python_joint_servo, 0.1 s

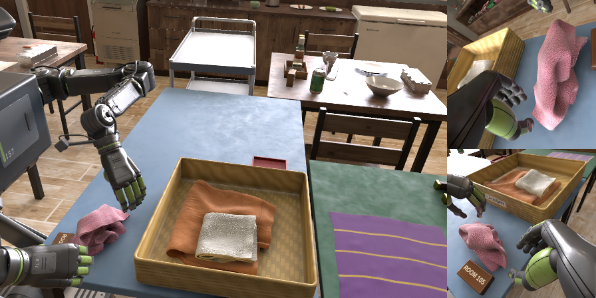R joints 96 92 -94 111 128 -57 3, 379 -302 79, -25 59 -77, 94 33 -6, 36, tips 15 22 124, 21 72 125, 4 72 125, -12 73 122, -28 74 109. L joints 97 16 -91 112 64 -69 54, 413 -83 52, 7 7 -100, -68 73 0, 32, tips 15 -24 124, 21 -70 125, 4 -71 125, -12 -71 121, -28 -73 109. Torso joints 241. Base. Camera 738 -767 667, -9 85 -52, 99 13 5
right.servo_j([1.669, 1.607, -1.641, 1.939, 2.233, -0.993, 0.058])
right.gripper.move(0.036)
right.move_thumb(0.015, 0.022, 0.124)
right.move_index(0.021, 0.072, 0.125)
right.move_middle(0.004, 0.072, 0.125)
right.move_ring(-0.012, 0.073, 0.122)
right.move_little(-0.028, 0.074, 0.109)
left.servo_j([1.689, 0.275, -1.591, 1.950, 1.112, -1.197, 0.939])
left.gripper.move(0.032)
left.move_thumb(0.015, -0.024, 0.124)
left.move_index(0.021, -0.070, 0.125)
left.move_middle(0.004, -0.071, 0.125)
left.move_ring(-0.012, -0.071, 0.121)
left.move_little(-0.028, -0.073, 0.109)
torso.move(0.241)
base.move(0.000, 0.000, 0.000)

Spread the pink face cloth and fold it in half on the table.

right.servo_j([1.651, 1.555, -1.656, 1.868, 2.312, -1.041, -0.006])
right.gripper.move(0.038)
right.move_thumb(0.015, 0.020, 0.124)
right.move_index(0.021, 0.074, 0.125)
right.move_middle(0.004, 0.074, 0.125)
right.move_little(-0.028, 0.076, 0.109)
left.servo_j([1.679, 0.274, -1.598, 1.951, 1.097, -1.192, 0.944])
left.move_ring(-0.012, -0.071, 0.122)
